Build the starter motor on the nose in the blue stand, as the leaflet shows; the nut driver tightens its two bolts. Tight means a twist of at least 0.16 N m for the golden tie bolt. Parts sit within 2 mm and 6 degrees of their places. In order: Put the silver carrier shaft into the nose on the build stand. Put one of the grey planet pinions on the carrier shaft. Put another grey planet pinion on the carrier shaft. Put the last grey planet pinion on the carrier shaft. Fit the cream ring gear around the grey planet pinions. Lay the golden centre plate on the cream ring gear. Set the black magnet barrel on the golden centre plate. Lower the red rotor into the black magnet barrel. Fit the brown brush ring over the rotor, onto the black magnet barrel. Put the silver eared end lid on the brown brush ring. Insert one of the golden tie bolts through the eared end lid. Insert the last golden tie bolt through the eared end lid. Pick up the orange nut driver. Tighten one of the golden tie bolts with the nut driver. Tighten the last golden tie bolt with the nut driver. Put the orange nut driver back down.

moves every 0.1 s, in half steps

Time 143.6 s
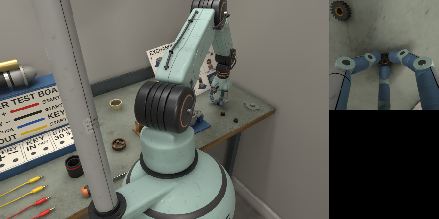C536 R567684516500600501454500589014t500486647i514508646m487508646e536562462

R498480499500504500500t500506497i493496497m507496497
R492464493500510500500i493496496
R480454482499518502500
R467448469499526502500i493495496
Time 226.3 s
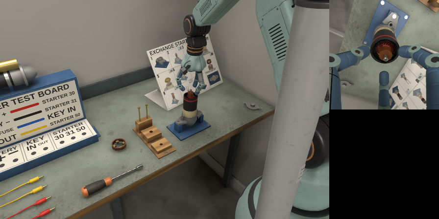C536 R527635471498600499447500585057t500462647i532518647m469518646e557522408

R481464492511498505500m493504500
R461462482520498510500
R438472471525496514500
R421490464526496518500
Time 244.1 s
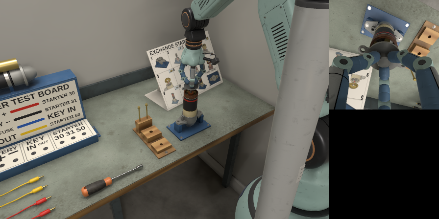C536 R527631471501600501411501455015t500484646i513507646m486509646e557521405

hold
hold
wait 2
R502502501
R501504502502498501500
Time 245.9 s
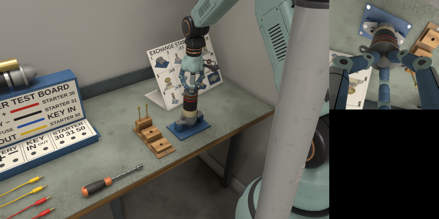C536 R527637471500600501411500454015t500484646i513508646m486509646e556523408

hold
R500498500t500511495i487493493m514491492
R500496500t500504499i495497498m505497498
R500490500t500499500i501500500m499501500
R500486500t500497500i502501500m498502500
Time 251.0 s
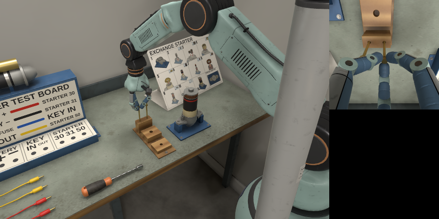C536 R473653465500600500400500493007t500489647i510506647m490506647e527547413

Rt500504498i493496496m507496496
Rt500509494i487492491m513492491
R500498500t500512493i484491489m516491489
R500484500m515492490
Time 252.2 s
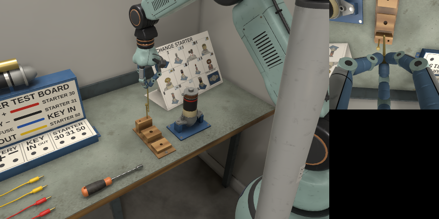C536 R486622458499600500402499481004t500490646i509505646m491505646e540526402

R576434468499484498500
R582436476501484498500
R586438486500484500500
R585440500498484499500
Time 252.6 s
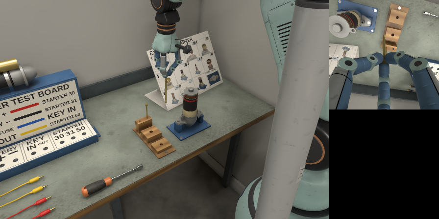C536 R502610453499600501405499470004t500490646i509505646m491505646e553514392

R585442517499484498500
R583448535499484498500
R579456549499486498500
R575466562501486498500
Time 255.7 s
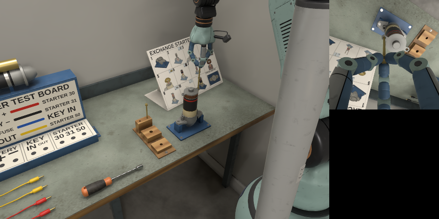C536 R534614477500600501415500447004t500490646i509505646m491505646e563517402

R500560500
R500564500
R500564500
R500554500
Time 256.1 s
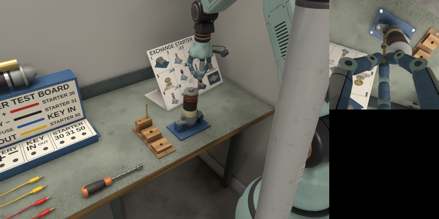C536 R534627477500600500415500447004t500490646i509505646m491505646e561520407

R500542500
R501532498
R500522500
R500510500
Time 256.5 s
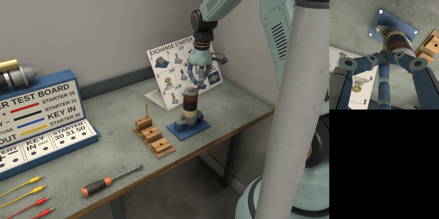C536 R534634477500600501415500447004t500490646i509505646m491505646e560523409

R500504500
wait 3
R500502500
R500506500498500499500t500512493i487491491
R500508500
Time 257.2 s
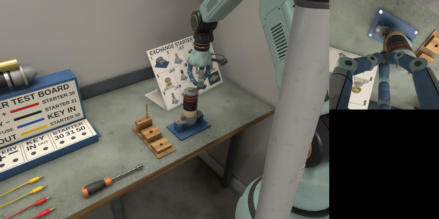C536 R534634477500600500415500447004t500490646i509505646m491505646e559523410

R500508500
R500506500
R499506502
R499506502
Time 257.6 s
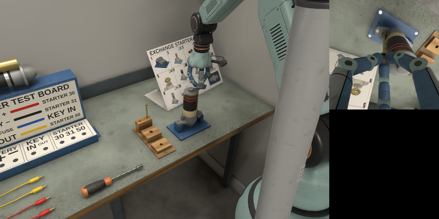C536 R534636477500600500415500447004t500490645i509505646m491505646e559524411

R500506500
R500506500
R500504500
R500504500
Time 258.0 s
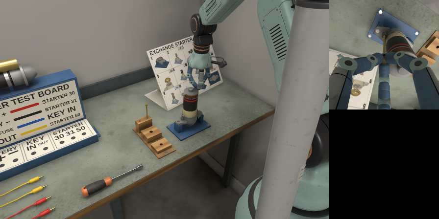C536 R534637477500600500415500447004t500490645i509505645m491505645e559524411

R500500500
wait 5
R499498502t500506497i492495496m508495496
R499496502t500501500i499500500m501500500
R500492500t500498500i501501500m498501500
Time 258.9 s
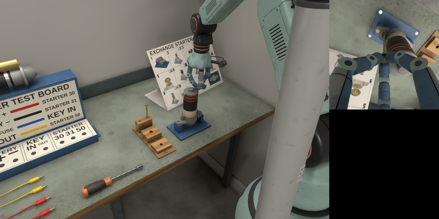C536 R534636477500600500415500447007t500489646i510506646m490506646e559524411

R500486500t500496499i503502499m497502499
R498478499t500493499i506503499m494503499
R498474499t500493501m494503501
R498474499504502501500i504503501m495503501
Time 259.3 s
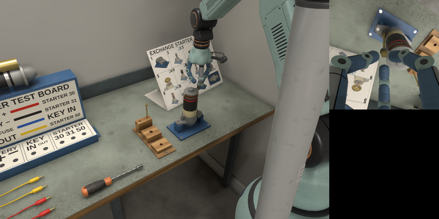C536 R534632477500600500415500447019t500482646i516508645m485509646e560523409

R494474498508504502500i502502501
R480474496515506506500
R466478494520510510500t500499500
R452484492525512514500
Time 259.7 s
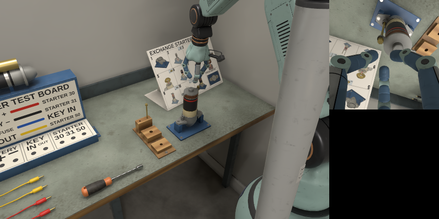C536 R529626477494599513412501452023t500480646i517510646m483510646e560518403

R441490489528512519500
R427498487525514520500
R419506486521518521500
R408514487509518519500
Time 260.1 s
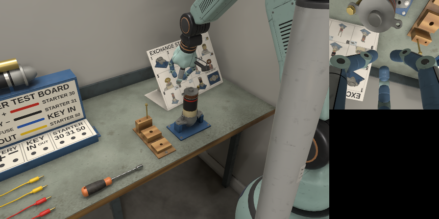C536 R512627474483594531407495463023t500480646i517510646m483510646e558515396

R402522487497518516500
R399532489488520511500
R405538489484520506500
R419540491478518496500
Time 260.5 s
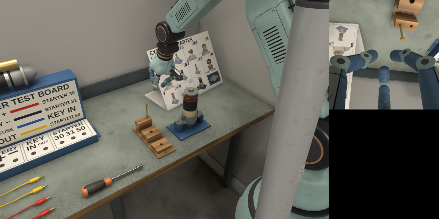C536 R491634471482595524403488478023t500480646i517510646m483510646e548522401

R437538494474514490500
R453538496475512486500
R465536498477510487500
R477534499481508488500
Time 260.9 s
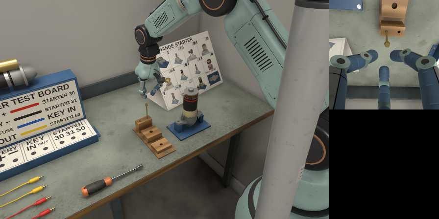C536 R482642470494600507401495488023t500480646i517510646m483510646e536534409

R485530500484508489500
R492526500490506491500
R496520499493504494500
R500510500
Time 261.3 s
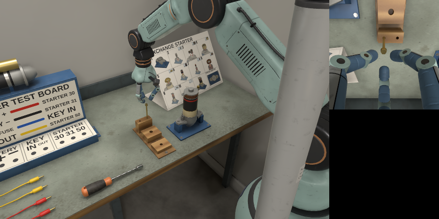C536 R480647470500600500400500493023t500480646i517510646m483510646e531543413

R502502501498500499500
hold
R500500500
R500502500
R500512500
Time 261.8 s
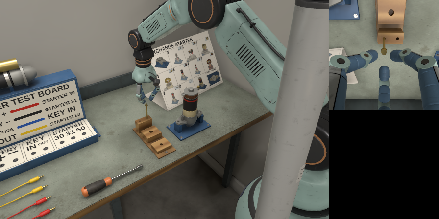C536 R481647470500600500400500492023t500480646i517510646m483510646e531543414

R500522500
R502526501
R502522501502500501500
R501518498
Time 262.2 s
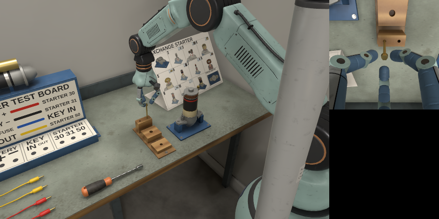C536 R481652470500600500400500492023t500480646i517510646m483510646e530545415

R501514498
R500508500
hold
hold
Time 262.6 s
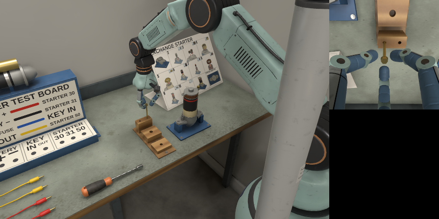C536 R481653470500600501400500492023t500480646i517510646m483510646e530546415

hold
hold
hold
R501500498
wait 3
Rt500504500i496498500m503498500
hold
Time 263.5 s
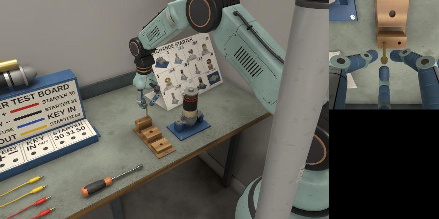C536 R481653469500600501400500492022t500481646i516510646m483510646e530546415

Rt500504500i496498500m503498500
Rt500504500i496497500m504498500
Rt500504500i496497500m504498500
Rt500504500i496497500m504498500
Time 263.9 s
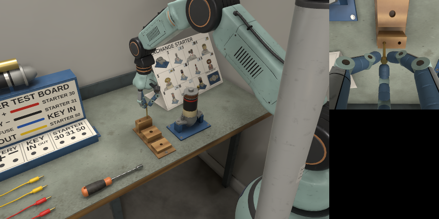C536 R481653469500600501400500492011t500486646i511507647m488507646e530546415

Rt500505500i496497500m504498500
Rt500501499i499499499m501499499
Rt500505497i493496495m507496496
Rt500509494i487493491m513492491
Rt500512494i484491490m516491490
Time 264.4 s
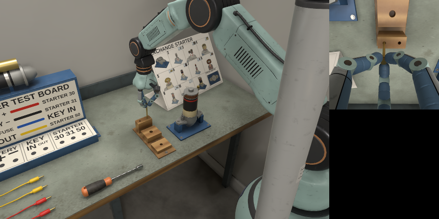C536 R481654469500600501400500492005t500489646i509505646m490506646e530546415

Ri486492491m515491491
R502490501
R500474500t500511494
R500454500
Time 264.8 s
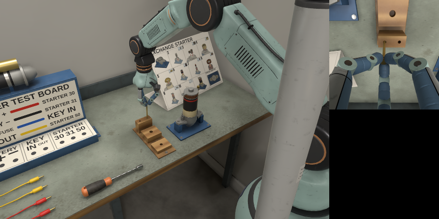C536 R481651470500600501400500492005t500489646i508504645m491506646e531544414

R500434500
R509420498500506500500
R526410497498514499500
R545410497498522499500
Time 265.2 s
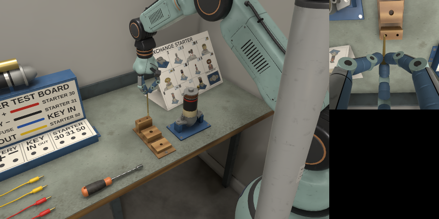C536 R483635469500600500400500497004t500489646i508504645m491506646e535536410

R557412496500526500500
R564418496500526500500
R569420493498526499500
R573424494498526499500
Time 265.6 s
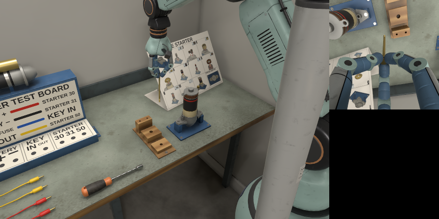C536 R497616468500600500401500517004t500489646i508504645m491506646e546524404

R575430495498524499500
R569440493500522500500
R564448494501520498500
R556468496499518498500
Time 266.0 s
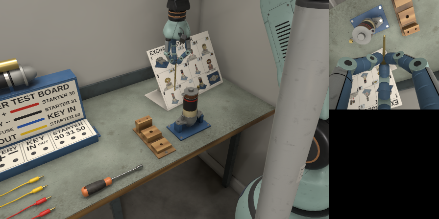C536 R512603467499600501406499533004t500489646i508504645m491506646e556516397

R547490497499514498500
R530510498500510500500
R513522500
R502520501
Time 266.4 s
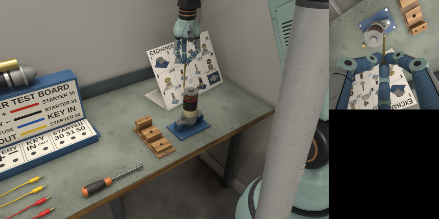C536 R519604466499600500409499541004t500489646i508504645m491506646e559514395

Ri486493492m514491491
R500502500
hold
hold
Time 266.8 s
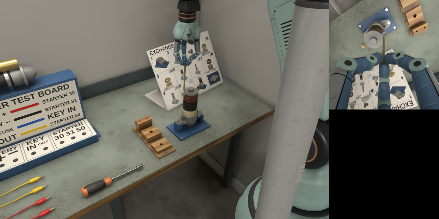C536 R519605466500600500409500541004t500489646i508505646m490506646e559514395

R499502498
R499508498
R499510498
R501508498
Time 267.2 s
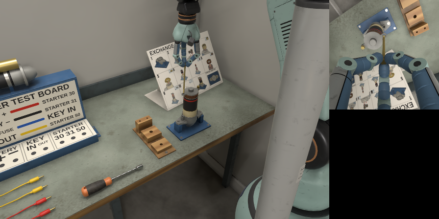C536 R519606466500600500409500541004t500489646i508505646m490506646e559514395

R500506500
R500506500
R500508500
R500506500
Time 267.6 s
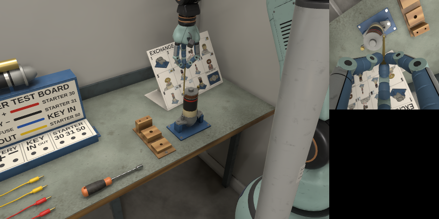C536 R519608466500600500409500541004t500489646i508505646m490506646e559514396

R500504500
hold
hold
hold
R500516500
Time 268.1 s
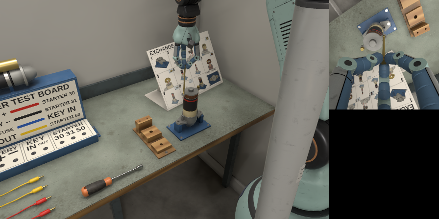C536 R519608466500600500409500541004t500489646i508505646m490506646e559515396

R502536501
R502552501
R500562500
R500566500
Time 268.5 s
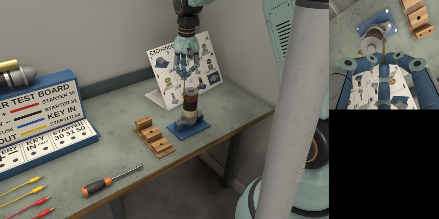C536 R519619466500600500409500541004t500489646i508505646m490506646e557517399

R500562500
R501554498
R500542500500500500500
R500532500
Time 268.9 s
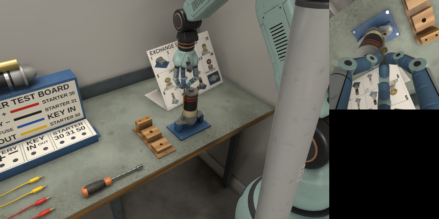C536 R519631466500600500409500541004t500489646i508505646m490506646e554520404

R500524500
hold
hold
hold
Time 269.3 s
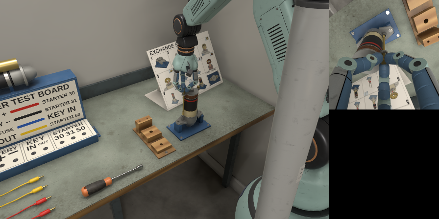C536 R519634466500600500409500541004t500489646i508505646m490506646e554521405

R502502501
R502504499501500502500
R502506499503500503500
R500508500
